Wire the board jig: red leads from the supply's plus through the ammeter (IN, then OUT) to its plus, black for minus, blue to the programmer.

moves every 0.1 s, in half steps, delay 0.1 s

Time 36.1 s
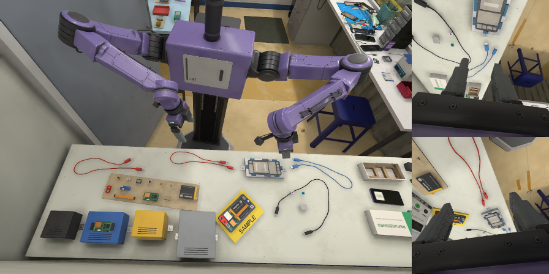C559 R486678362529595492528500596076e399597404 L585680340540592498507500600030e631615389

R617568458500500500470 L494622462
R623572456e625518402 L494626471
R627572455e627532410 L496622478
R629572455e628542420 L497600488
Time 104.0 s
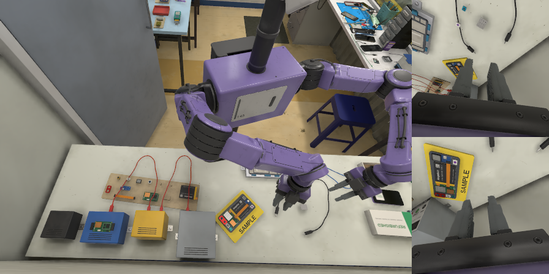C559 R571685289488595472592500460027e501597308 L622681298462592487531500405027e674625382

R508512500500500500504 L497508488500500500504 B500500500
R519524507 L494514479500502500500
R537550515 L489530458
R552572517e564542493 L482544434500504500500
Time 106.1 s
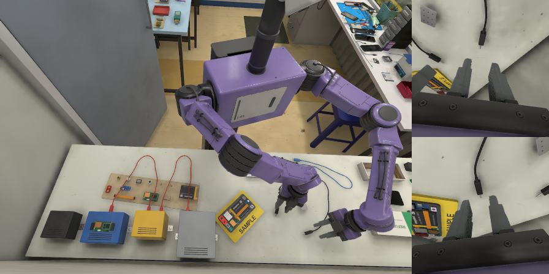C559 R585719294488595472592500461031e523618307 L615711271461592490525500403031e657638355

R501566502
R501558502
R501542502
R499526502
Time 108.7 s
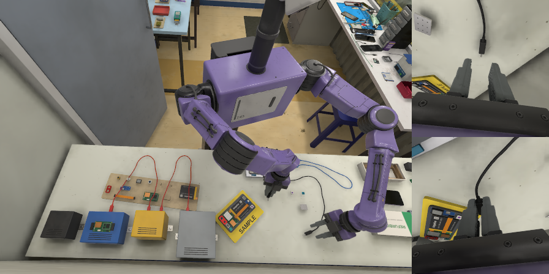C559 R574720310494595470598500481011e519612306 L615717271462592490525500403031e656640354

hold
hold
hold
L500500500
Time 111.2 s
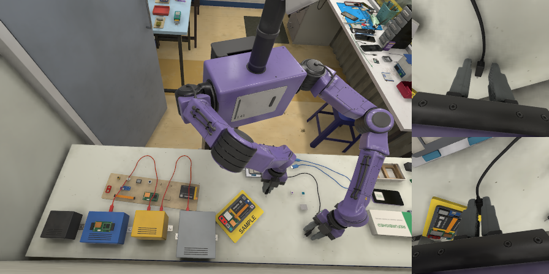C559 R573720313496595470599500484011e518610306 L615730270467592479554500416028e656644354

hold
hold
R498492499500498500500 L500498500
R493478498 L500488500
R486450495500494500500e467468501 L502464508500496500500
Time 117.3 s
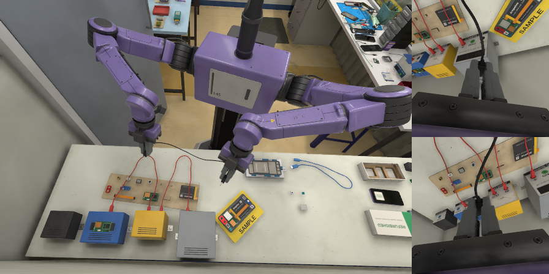C559 R448667333490595472594500465011e410609420 L518666308477592467582500443011e611592328

L508502498
R505500497 L506500498
R500500500
hold
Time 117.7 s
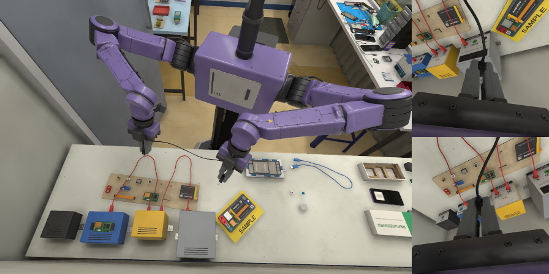C559 R448666334489595472593500464011e411609421 L518666308477592467581500442011e611592328

hold
hold
hold
hold
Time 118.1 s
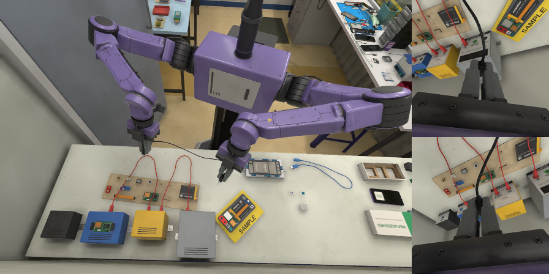C559 R448667334489595472593500464011e411609421 L518666308477592467582500442011e611592328

hold
hold
hold
hold
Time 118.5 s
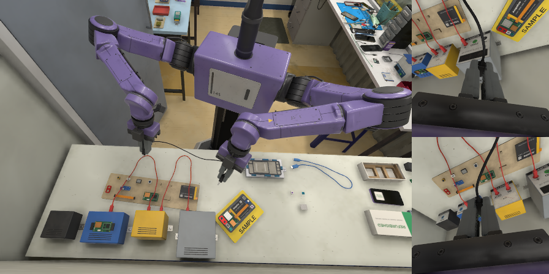C559 R448666334489595472593500464011e411609421 L518666308477592467582500442011e611592328

R494504500500498500500 L498504507500496500500
R482510503500494500500 L496512516500490500500
R464522506500488500500 L488522532500478500500
R448532508500482500500 L482532548500470500500
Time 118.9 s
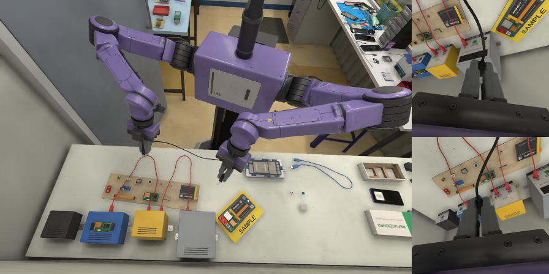C559 R447667334490595472594500465011e410609421 L518667309477592467583500443011e610591328

R436540507500478500500 L477542562500460500500
R427544507498476501500 L478548570500456500500e402460527
R425548508498476501500 L476550573500452500500
R424548508498476501500 L476552573502452499500
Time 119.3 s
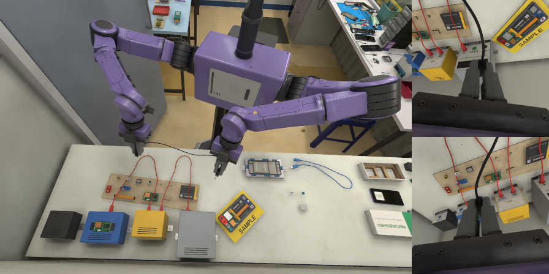C559 R439672335493595471597500475011e408616427 L514672317484592463592500460011e598585331

R425550508500476500500 L477552568502454499500
R427550505501476502500 L479554560502456501500
R435552491501478502500 L482556534501464502500e411500522
R448556475501482502500 L486560504501472502500e429516505
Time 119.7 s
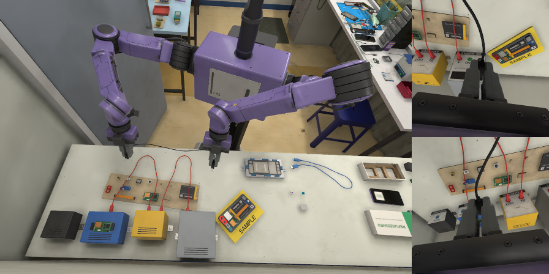C559 R427680336497595470599500488011e406623433 L511680328494592461599500484011e580580337

R466562449500488500500 L491564465500482500500e452530482
R480566427 L495566435e468540467
R488570410 L496568416e480548458
R495570404 L496568410e487552454
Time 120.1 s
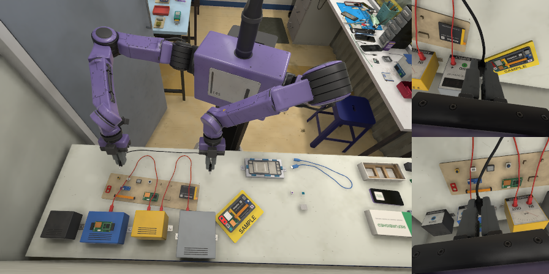C559 R420689330499595470600500496011e406624428 L509690326499592461600500497011e571584336

R497568405 L497566412
R499564411 L498560418
R499552428e517518419 L499548434
R500538446 L499536451
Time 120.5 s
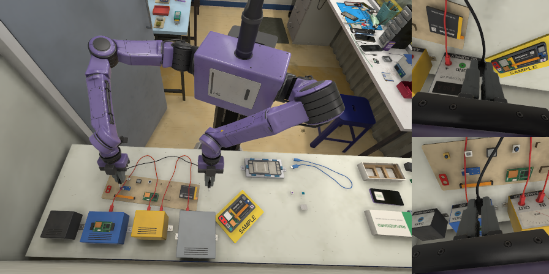C559 R419700315499596470600500497011e408623411 L508701312499592461600500497011e569592329

R501522466498500501500 L500520471
hold
hold
hold
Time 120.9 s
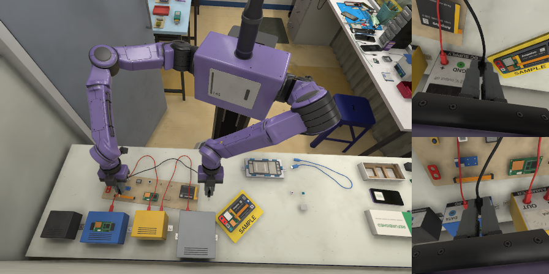C559 R419705308499595470600500497011e410625404 L508705306499592461600500497011e568595327

hold
R500508494 L498510494
R500522485 L498522486
R498542471 L499544473e490534480
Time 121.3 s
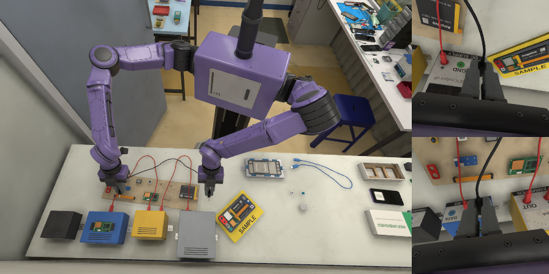C559 R419706308499595470600500497011e410625404 L508705306499592460600500497011e568596326

R500560461 L500560461e489548474
R500570454 L498570455
R500568454 L498568455
R500552461 L500554461
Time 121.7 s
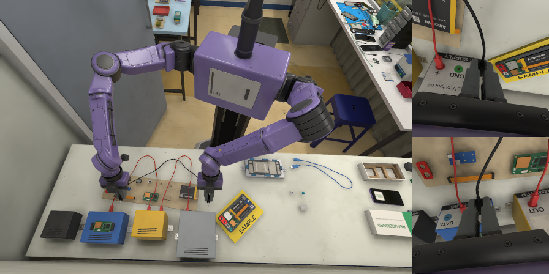C559 R419713303499595470600500497011e412629397 L508713301499592461600500497011e566602323

R499534467 L499536467
R499518473 L499518473
R500508475 L500508475
R501504481 L499502482
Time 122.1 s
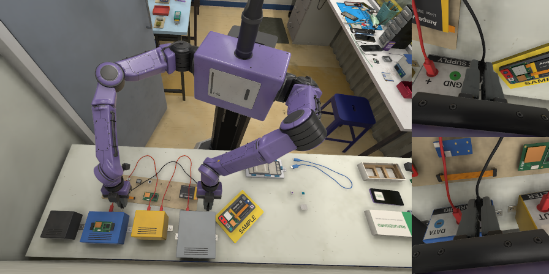C559 R419720297499595470600500497011e416633390 L508720295499592460600500497011e564608321

R500500485 L500500485
R501498489
hold
hold
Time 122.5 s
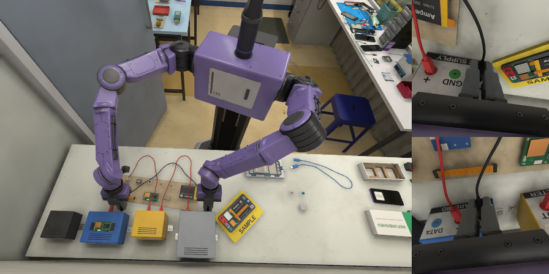C559 R419721296499595470600500497011e417634388 L507721293499592461600500497011e565609320

hold
R501498487496500501500 L499500490
R501498479 L500500484498500501500
R500498471 L500500475e507508494
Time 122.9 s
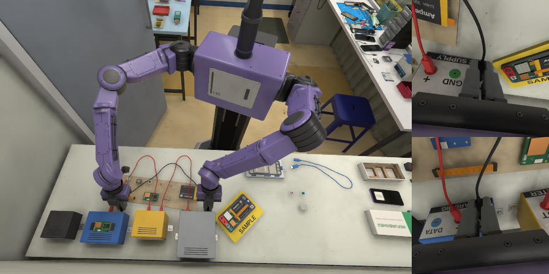C559 R418721295499595470600500497011e418634388 L507721292499592461600500497011e565609320

R501500465494500500500 L500500469496500501500e506510492
R500500461 L499500467
R499500459 L498500463494500502500
R500500463494500500500 L499500467
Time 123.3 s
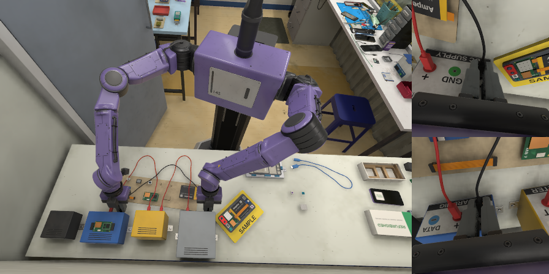C559 R418721293499595470600500497011e419635386 L507721290499592461600500497011e566610319

R500500463
R500500463 L499500473
hold
L501500473
hold
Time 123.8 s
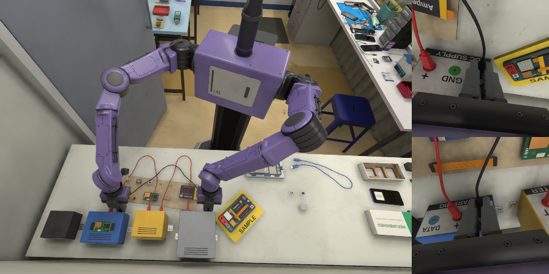C559 R418721293499595470600500497011e420636384 L507721290498592461600500497011e566611319

L501500473496498499500
R501500466 L501500479
R501500473494500500500e497504503 L501500487498498499500
R501500481e492502510 L501500496
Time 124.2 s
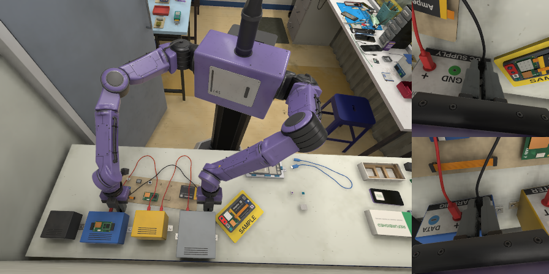C559 R418721293499595470600500497011e420636384 L507721290498592461600500497011e566611319

R501500489496500501500e491500513 L501500502500500500500
R503500495 L501500504
R502498501498500501500 L501500504
R502498501
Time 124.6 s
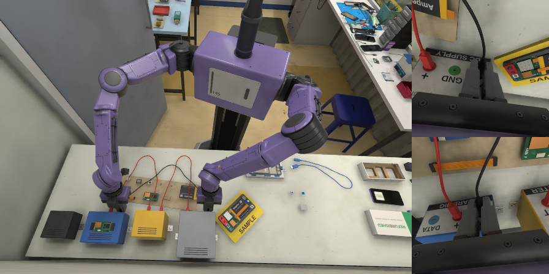C559 R418721293499595470600500497011e418635386 L507721290498592461600501497011e566610319

hold
R502498501
L501500504
hold
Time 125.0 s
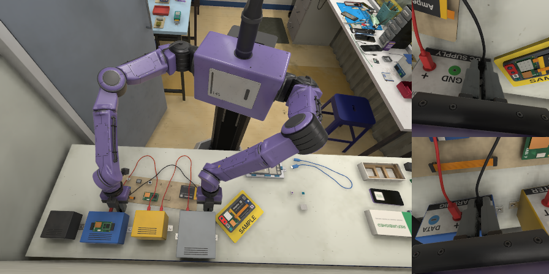C559 R418721293499595469600500497011e418635387 L507721290498592460600501497011e566609319

L501500504
R501498504500500500516 L501500504500500500516
R501498504
R501498504
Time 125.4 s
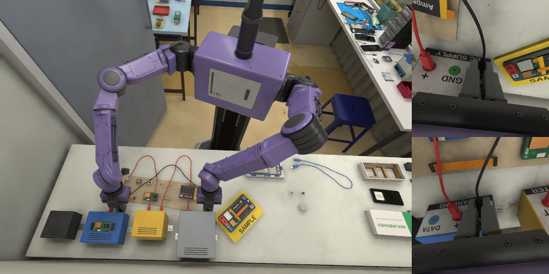C559 R418721293499595469600500497017e418635387 L507721290499592460600500497020e566609320

hold
R502500499 L502498499
R501490504 L503492503
R503478510 L503482510
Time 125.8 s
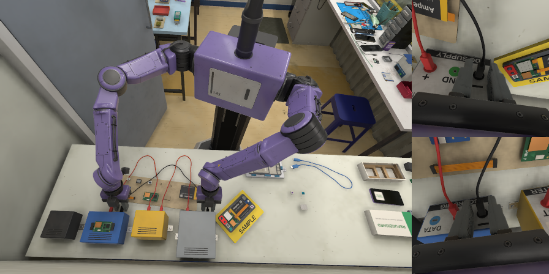C559 R418721294499595469600500497027e418635388 L507721291498592460600500497027e565609320

R504454524500498500500 L501464520
R511436534500494500500 L500446529500502500500e518462512
R524422543500484500500 L497434536502510499500
R540418549502474499500 L496428538504518499500
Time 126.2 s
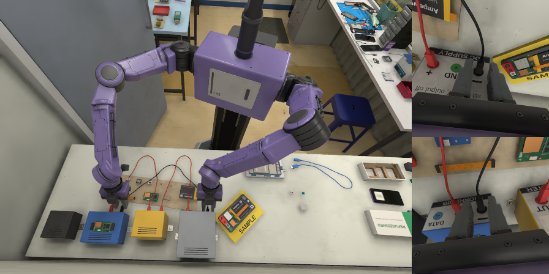C559 R419716296499595469600500498027e416631391 L507716293498592460600501497027e566606321

R557418551502462499500e476468558 L491426538506528498500
R570418552502454499500e478476558 L491428538506536498500
R576420552502448499500 L487430537506542498500
R578420551500446500500 L488432539508546498500
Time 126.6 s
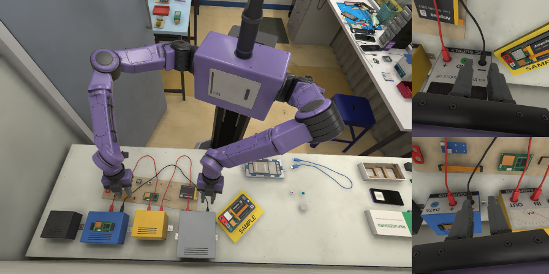C559 R426703304504595470599501514027e412625400 L506705299494593463599500484027e573599323

R578422551500446500500 L488432539508546498500e555484498
R575428548500448500500 L487432537508546498500e553490496
R563440541502458499500 L487436537507544496500e548494495
R545456529502468499500 L488440532505542497500
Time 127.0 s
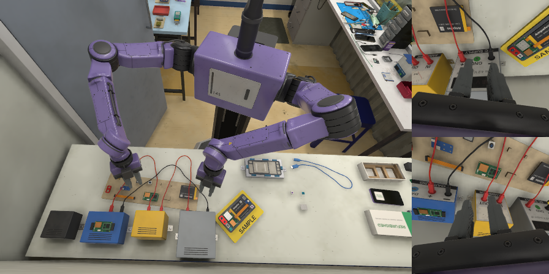C559 R438691312512595471591501541027e410622407 L504695305486594469592500461027e581595323

R527474517 L491452527503534497500
R513486509501490498500 L493466519504524499500
L497480511
L497490505502506499500
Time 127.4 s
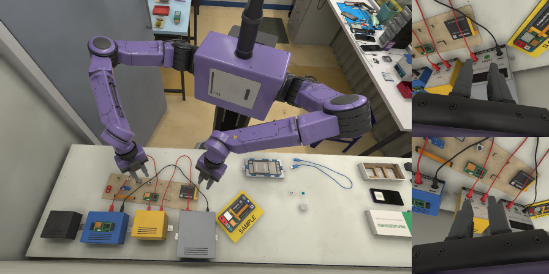C559 R444685316516595474585501553027e409620409 L503686309482595474582500443027e586594323

hold
hold
hold
hold
Le511528480
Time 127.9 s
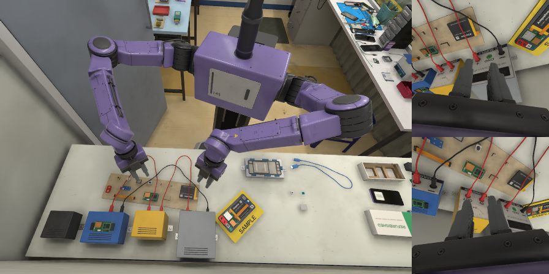C559 R444685316517595474584500554027e409621409 L502685310482595475581500441027e587594323

Le524556465
Le531580452
L502500499e531592452
L502500499500500500500e527598455
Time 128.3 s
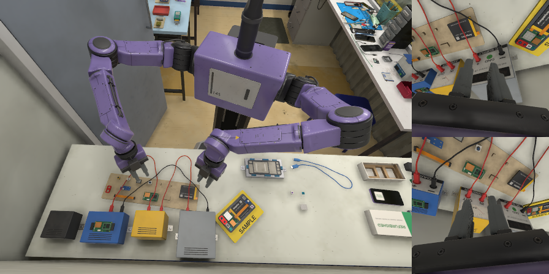C559 R444685316517595474584500554027e409621409 L502685310482595476581500441027e590601319

Le525600462
Le518602468
Le517586477
hold
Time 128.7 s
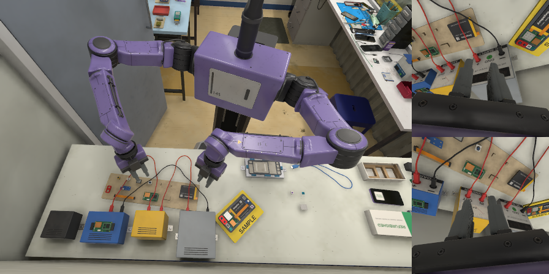C559 R444685316517595474584500554027e409621409 L502685310482595476581500441027e594616312

hold
hold
L500500500
hold
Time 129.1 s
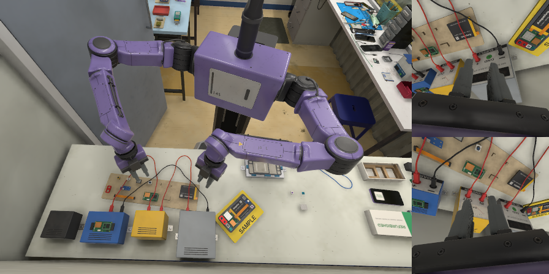C559 R444685316517595474584500554027e409620409 L502685310482595476581500441027e595623311

hold
hold
R502500499e509468495
Re521438492
Re532412489
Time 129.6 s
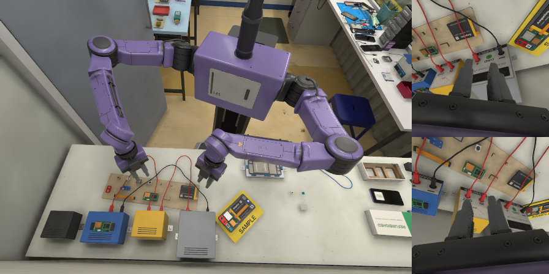C559 R444685316517595474584500554027e409620409 L502685310482595476581500441027e595623311

Re542404487
Re551400482
Re560402478
Re568406475
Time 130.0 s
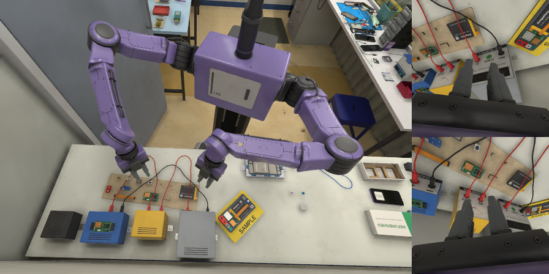C559 R444685316517595475584499554027e415606407 L502685310482595476581500441027e595623311

Re573412472
Re579420470
Re582428467
Re584438467
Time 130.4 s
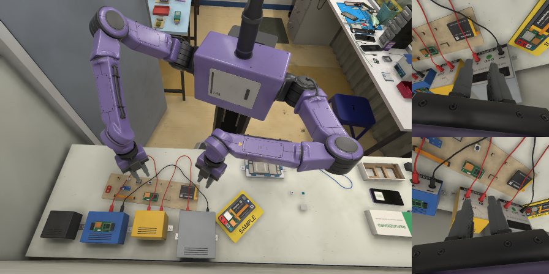C559 R444685316517595475584499554027e426592403 L502685310482595476581500441027e595623311

Re584446465
Re578456468
R498498499
hold
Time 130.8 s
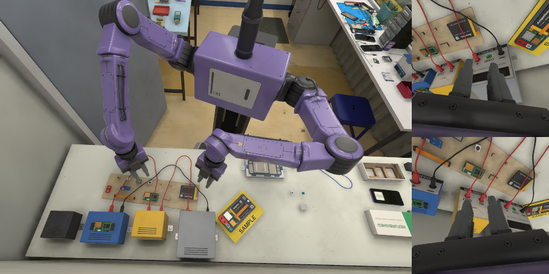C559 R444685316517595475584500554027e439583398 L502685310482595476581500441027e595623311

hold
hold
hold
hold
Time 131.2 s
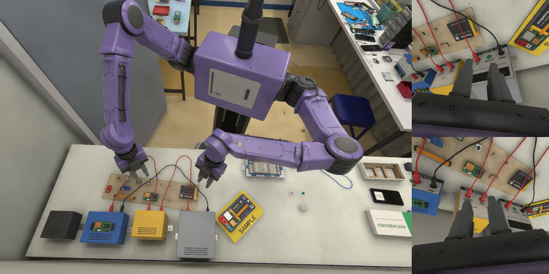C559 R444685316517595474584500554027e442582396 L502685310482595476581500441027e595623311

hold
B500500502
B500500506
B500500513
B500500521
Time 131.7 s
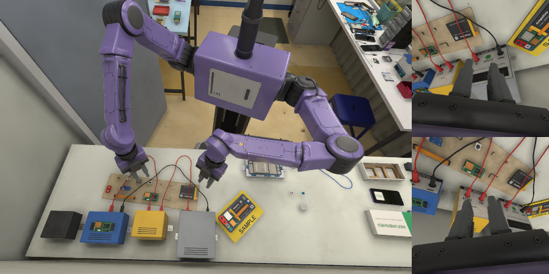C559 R445685315517595475584500555027e442582396 L503685310482595475581500442027e595623311

B500500529
B500500536
L502500499 B500500542
R502500499 L502500499 B500500549
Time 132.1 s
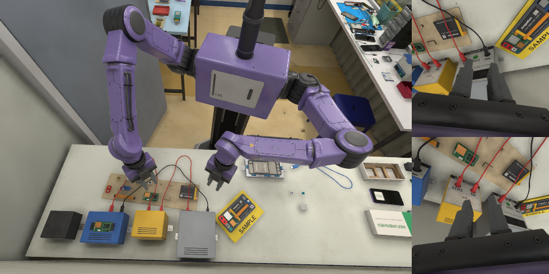C559 R454685307519595476579500562027e444582388 L513685307484595474586500449027e604623315

B500500555
B500500560
B500500565
R502498499 L502500501 B500500570
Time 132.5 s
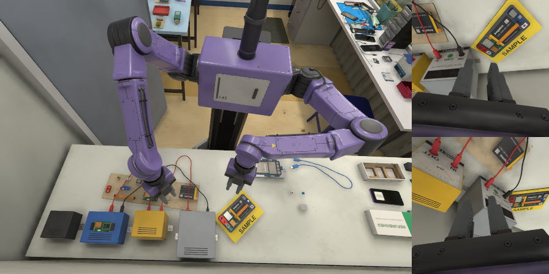C559 R474685294523595480568500573027e451582374 L532685304489595472593500463027e619623326

B500500575
B500500578
R502500501 B500500582
B500500584
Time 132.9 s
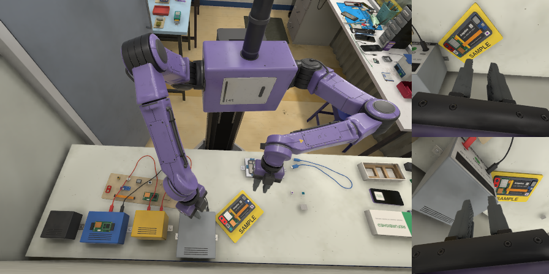C559 R503685283527595485550500586027e463582356 L558685305495595470599500484027e637623345

R502500501 B500500587
B500500588
B500500589
B500500590
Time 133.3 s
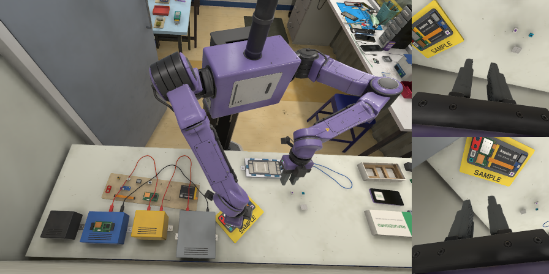C559 R539685278529595492528500596027e481582339 L586685312503595470600500509027e653623370

B500500590
B500500589
B500500586
B500500584
